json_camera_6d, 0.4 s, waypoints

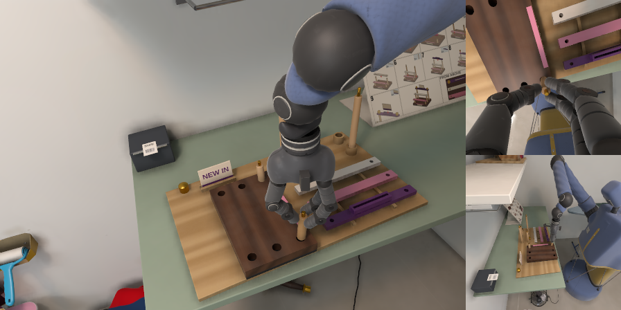R 131 115 623, 14 75 65, 99 -11 -9, 4, tips 0 -14 176, 15 12 178, -15 14 178. Base. Camera 607, -12 -78 -62
{"arm": {"position": [0.131, 0.115, 0.623], "rotation": [-0.003, -0.657, 0.754, 0.990, -0.106, -0.089], "gripper": 0.004, "thumb": [0.000, -0.014, 0.176], "index": [0.015, 0.012, 0.178], "middle": [-0.015, 0.014, 0.178]}, "base": [0.000, 0.000, 0.000]}

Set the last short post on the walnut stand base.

{"arm": {"position": [0.126, 0.114, 0.624], "rotation": [0.003, -0.621, 0.784, 0.985, -0.133, -0.109], "gripper": 0.000, "thumb": [0.000, -0.010, 0.175], "index": [0.015, 0.010, 0.177], "middle": [-0.015, 0.009, 0.176]}, "base": [0.000, 0.000, 0.000]}
